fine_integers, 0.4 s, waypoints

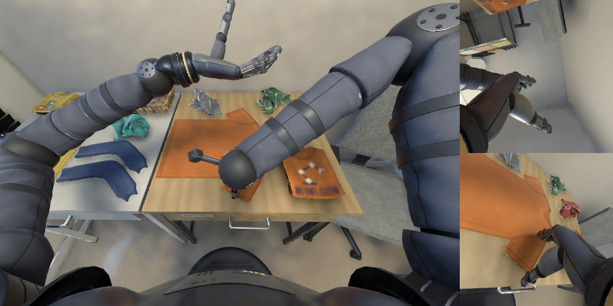R 370 -32 883, -6 2 -100, 94 -34 -7, 96, tips 15 -12 123, 21 106 124, 4 106 125, -13 107 122, -28 104 102. L 521 -45 1225, 39 -62 68, 21 78 59, 96, tips 15 12 123, 21 -106 124, 4 -106 125, -13 -107 122, -28 -104 102. Base. Head 0 52. Camera 125 0 1328, 61 0 -79, 0 -100 0
36955,-3223,88260,-25277,-17700,606,9600,1505,-1206,12306,2109,10568,12423,397,10637,12531,-1252,10674,12161,-2814,10440,10220,52053,-4539,122544,6813,4596,-726,9600,1508,1203,12308,2109,-10570,12422,396,-10626,12528,-1255,-10686,12156,-2817,-10442,10219,0,0,0,9,9086

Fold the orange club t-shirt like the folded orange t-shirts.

36955,-3231,88272,-25282,-17706,603,9600,1492,-1200,12307,2112,10562,12425,393,10631,12533,-1256,10665,12164,-2816,10434,10224,59026,5725,117390,47,13533,-3296,9600,1502,1195,12310,2112,-10562,12425,395,-10616,12531,-1257,-10692,12153,-2816,-10435,10223,4,0,2,-9,9080
